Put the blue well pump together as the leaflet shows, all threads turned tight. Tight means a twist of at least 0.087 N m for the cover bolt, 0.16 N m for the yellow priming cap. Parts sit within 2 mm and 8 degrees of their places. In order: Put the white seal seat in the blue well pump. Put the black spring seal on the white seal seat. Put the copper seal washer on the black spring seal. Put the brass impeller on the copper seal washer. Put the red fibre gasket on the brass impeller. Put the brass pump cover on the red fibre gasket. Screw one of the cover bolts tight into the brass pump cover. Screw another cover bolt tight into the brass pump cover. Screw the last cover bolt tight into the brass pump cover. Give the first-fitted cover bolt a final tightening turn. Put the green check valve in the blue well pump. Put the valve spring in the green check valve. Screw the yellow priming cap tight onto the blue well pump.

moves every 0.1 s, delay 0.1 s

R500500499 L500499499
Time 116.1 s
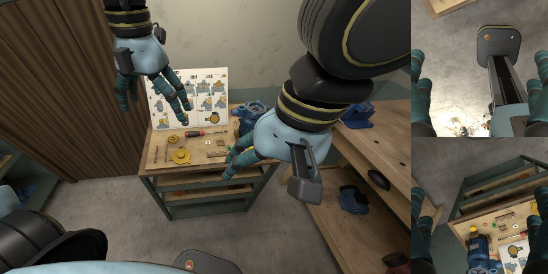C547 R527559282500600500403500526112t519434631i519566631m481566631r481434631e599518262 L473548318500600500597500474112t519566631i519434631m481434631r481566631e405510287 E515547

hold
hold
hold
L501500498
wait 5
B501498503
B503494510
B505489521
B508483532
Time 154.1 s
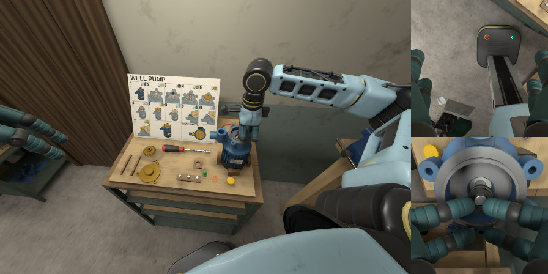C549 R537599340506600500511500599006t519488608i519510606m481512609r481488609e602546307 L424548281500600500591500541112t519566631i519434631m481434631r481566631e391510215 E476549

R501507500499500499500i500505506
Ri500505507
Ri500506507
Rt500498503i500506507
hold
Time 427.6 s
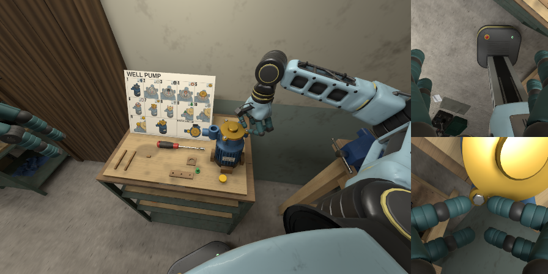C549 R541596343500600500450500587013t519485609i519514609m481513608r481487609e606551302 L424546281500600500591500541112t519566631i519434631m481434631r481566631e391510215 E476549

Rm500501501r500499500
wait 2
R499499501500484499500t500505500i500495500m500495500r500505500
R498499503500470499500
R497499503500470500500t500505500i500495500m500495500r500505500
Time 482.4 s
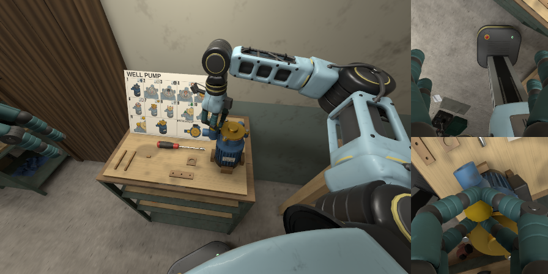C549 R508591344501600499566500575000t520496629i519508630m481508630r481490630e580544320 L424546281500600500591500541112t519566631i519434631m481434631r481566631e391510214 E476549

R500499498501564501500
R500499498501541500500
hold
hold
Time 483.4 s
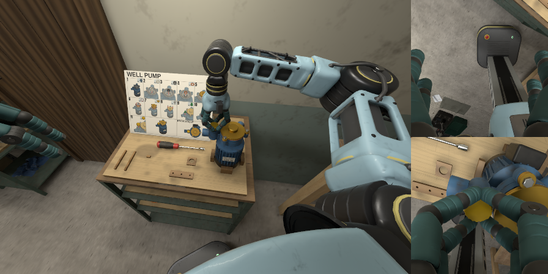C549 R508591344500600500598500518000t520496629i519508630m481509630r481490630e581543320 L424546281500600500591500541112t519566631i519434631m481434631r481566631e391510214 E476549

Rt499485503i500511501m500511501r500491501
Rt499484503i500512502m500511502r500491501
R499499499500496500500t498490501i500509501m500507501r500492501
R500499499500476500500t499498500i500503500m500502500r500497500
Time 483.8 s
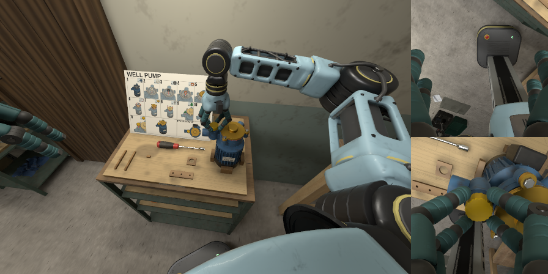C549 R508591344500600500598500519022t519480631i519518631m481519631r481481631e581543321 L424546281500600500591500541112t519566631i519434631m481434631r481566631e391510215 E476549

R501498499500454500500
R501498499500436500500t500502500i500499500r500501500e500500500
R501499499500427500500
R500499499500423500500t500501500
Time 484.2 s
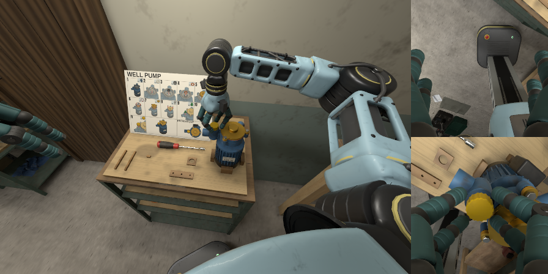C549 R508590344500600500579500562024t519480631i519520631m481520631r481480631e580543321 L424546281500600500591500541112t519566631i519434631m481434631r481566631e391510214 E476549

R500500499499422500500
R500500499499422500500e498501501
R501499499499422500500
R501499499500422500500
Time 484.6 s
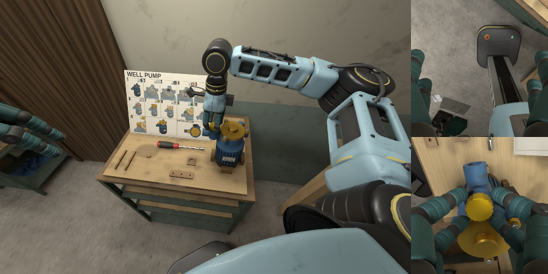C549 R508590344500600500507500600023t519480631i519520631m481520631r481480631e580544321 L424546281500600500591500541112t519566631i519434631m481434631r481566631e391510214 E476549

R501499499500422500500
R500500499500421500500
R500500499500421500500e498502501
R500499499500421500500
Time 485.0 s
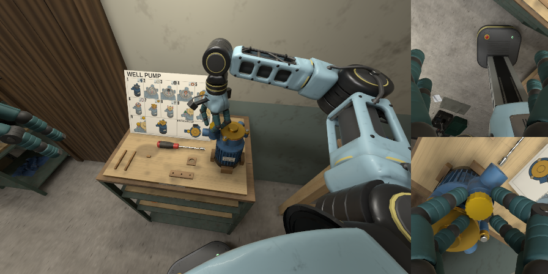C549 R508590344500600500430500572023t519480631i519520631m481520631r481480631e580545321 L424546281500600500591500541112t519566631i519434631m481434631r481566631e391510215 E476549

R500499499499422500500
R500499498499422500500e498501501
R500500499499422500500
R501500499500422500500
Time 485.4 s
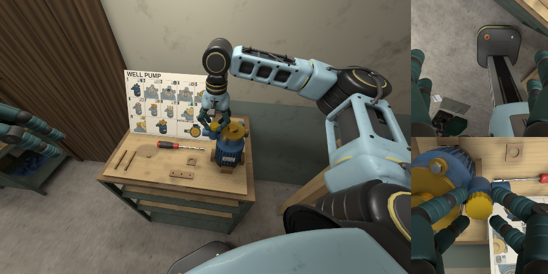C549 R508590344500600500400500495023t519480631i519520631m481520631r481480631e580546321 L424546281500600500591500541112t519566631i519434631m481434631r481566631e391510215 E476549

R501500499500422500500
R501499499500422500500e500500500
R500500499500422500500
R500500499500421500500
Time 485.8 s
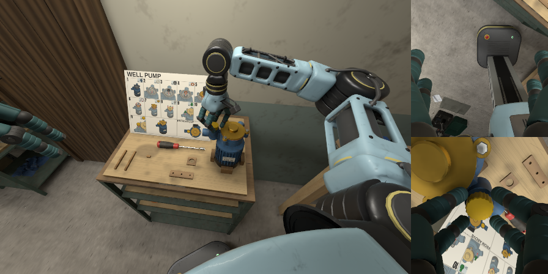C549 R508590344500600500437500423023t519480631i519520631m481520631r481480631e580546321 L424546281500600500591500541112t519566631i519434631m481434631r481566631e391510214 E476549

R500499499500421500500
R500499499500421500500e498501501
R501499499500422500500
R500499499500422500500
